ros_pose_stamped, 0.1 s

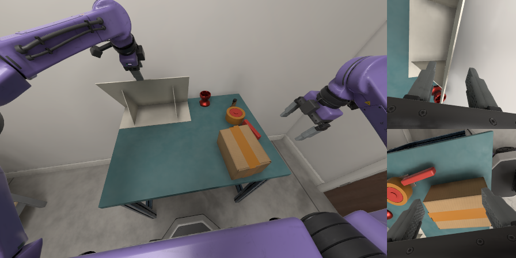R 387 -416 218, 13 16 -98, -99 0 -14, 94. L 674 138 319, 50 2 -87, 87 2 50, 50. Base. Head -8 50. Camera 126 -11 572, 64 -9 -77, -14 -99 0
right_pose: {position: {x: 0.3868, y: -0.4160, z: 0.2182}, orientation: {x: -0.708, y: 0.698, z: 0.008, w: 0.104}}
right_gripper: {position: 0.0940}
left_pose: {position: {x: 0.6744, y: 0.1381, z: 0.3187}, orientation: {x: 0.673, y: 0.693, z: 0.187, w: 0.177}}
left_gripper: {position: 0.0500}
base: {forward: 0.0000, left: 0.0000, turn_left: 0.000}
head: {pan: -0.141, tilt: 0.872}

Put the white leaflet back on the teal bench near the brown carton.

right_pose: {position: {x: 0.3869, y: -0.4160, z: 0.2178}, orientation: {x: -0.708, y: 0.698, z: 0.008, w: 0.104}}
left_pose: {position: {x: 0.6790, y: 0.1368, z: 0.3085}, orientation: {x: 0.675, y: 0.691, z: 0.187, w: 0.177}}
